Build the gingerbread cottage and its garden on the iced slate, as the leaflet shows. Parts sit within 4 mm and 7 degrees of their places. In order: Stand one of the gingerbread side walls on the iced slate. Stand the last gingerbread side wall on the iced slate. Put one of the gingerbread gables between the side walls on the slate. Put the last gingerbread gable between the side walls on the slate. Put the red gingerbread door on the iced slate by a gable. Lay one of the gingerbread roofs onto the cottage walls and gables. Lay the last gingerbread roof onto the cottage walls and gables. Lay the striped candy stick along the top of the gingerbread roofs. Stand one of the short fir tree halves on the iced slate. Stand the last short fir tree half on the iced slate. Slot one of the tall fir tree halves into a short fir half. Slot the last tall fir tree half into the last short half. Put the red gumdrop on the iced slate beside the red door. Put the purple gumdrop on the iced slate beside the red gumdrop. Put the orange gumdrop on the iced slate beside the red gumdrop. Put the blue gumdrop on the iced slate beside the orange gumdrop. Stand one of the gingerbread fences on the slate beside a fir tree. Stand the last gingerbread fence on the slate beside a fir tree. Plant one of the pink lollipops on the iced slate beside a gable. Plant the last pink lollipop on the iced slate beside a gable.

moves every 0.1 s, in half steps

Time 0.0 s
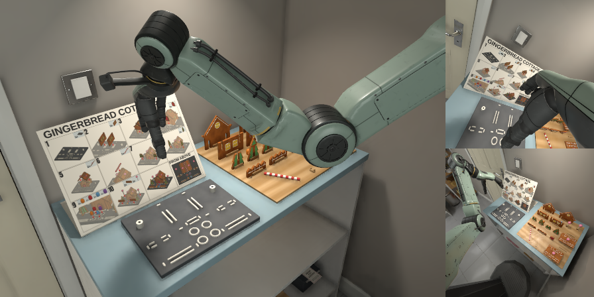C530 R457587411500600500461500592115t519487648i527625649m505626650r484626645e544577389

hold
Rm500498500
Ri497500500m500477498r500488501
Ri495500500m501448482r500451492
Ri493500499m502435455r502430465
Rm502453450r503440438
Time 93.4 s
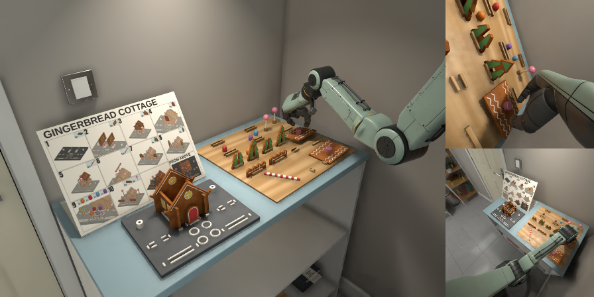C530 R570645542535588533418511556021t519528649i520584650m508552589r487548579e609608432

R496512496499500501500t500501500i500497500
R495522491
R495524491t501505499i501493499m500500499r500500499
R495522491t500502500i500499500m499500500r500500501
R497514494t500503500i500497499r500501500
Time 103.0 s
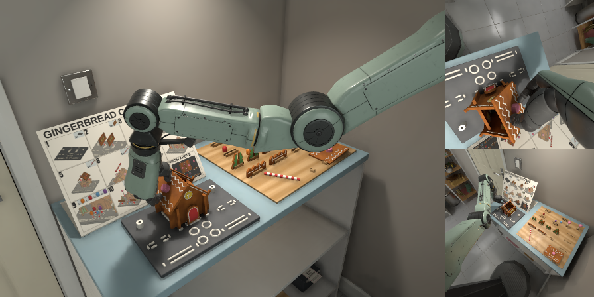C530 R455629422512571570457567439017t519531649i520582650m508552584r487549576e542574398

Rt500500499m500500503r500500503
Rm500500503
Rm500500503
hold
Rt500500501m500500502
hold
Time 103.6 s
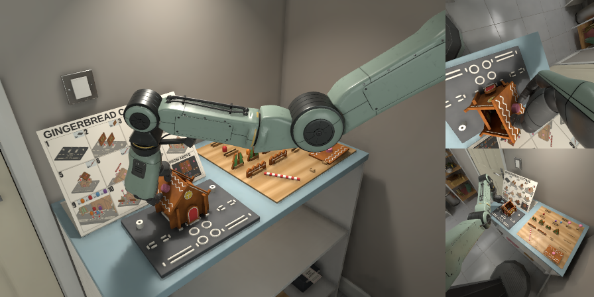C530 R455629422512571570457567439017t519531648i520582650m508552589r487549579e542574398

R497490497
R490474493
R485454490500502500500
R485436487501504501500
R497428494498508504500
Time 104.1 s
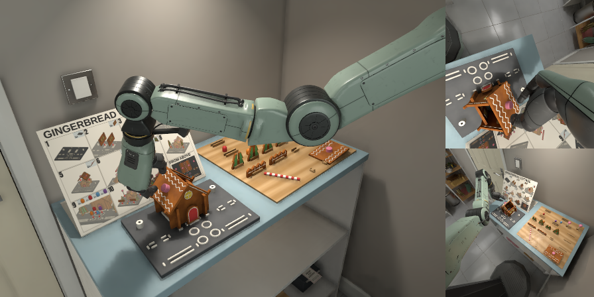C530 R452620420513570570456567440017t519531649i520582650m508552589r487549579e539570397

R520432509496514507500
R540442525496520510500
R556462538496524510500
R568484548496526510500
R578498553496526510500
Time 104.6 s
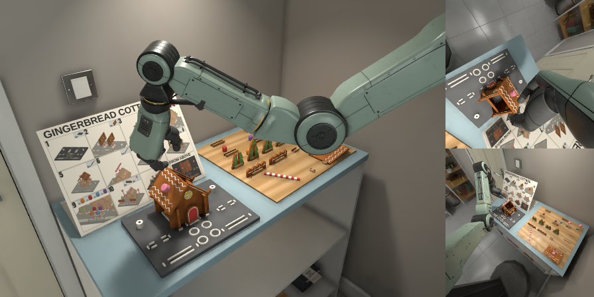C530 R464607427517575564440559446017t519531649i520582650m508552589r487549579e546579402

R583504556497528511500
R586506559497528511500
R588506560495528513500
R589508559495530513500
R588508557494530511500
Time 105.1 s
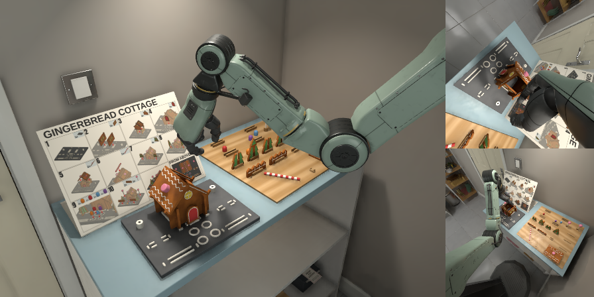C530 R485608440521580556422548460017t519531649i520582650m508552589r487549579e564595409

R586510559494528511500
R586512559497528511500
R586512559497528511500
R586512559494528511500
R585514557494528511500
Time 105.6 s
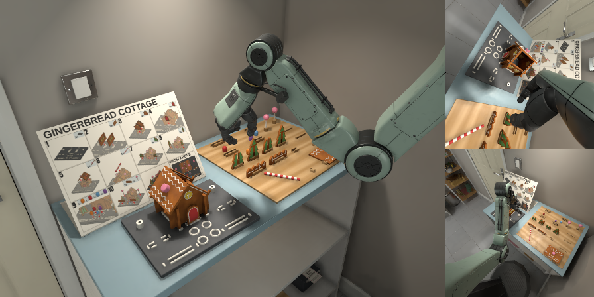C530 R511611456524586544408535482017t519531649i520582650m508552589r487549579e583605414

R585516557496528510500
R585518557496528510500
R583518556494526511500
R583520556494526511500
R585520554496528510500
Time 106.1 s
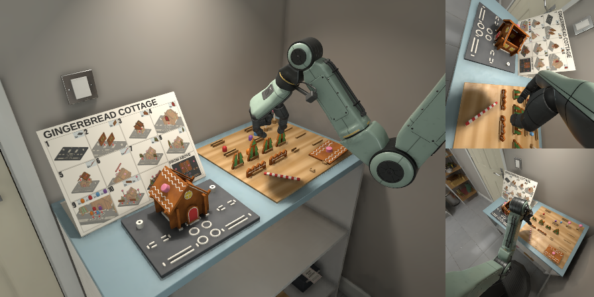C530 R534616471523592533403523505017t519531649i520582650m508552589r487549579e600611414

R583522556496526510500
R583524556494526511500
R583526556495526513500
R585526554497526511500
R584526553497526511500
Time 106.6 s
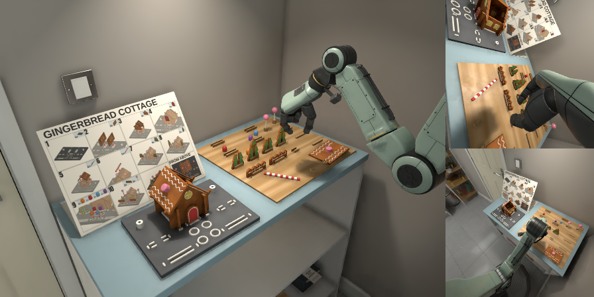C530 R558623486519596522405512528017t519531649i520582650m508552589r487549579e614614411

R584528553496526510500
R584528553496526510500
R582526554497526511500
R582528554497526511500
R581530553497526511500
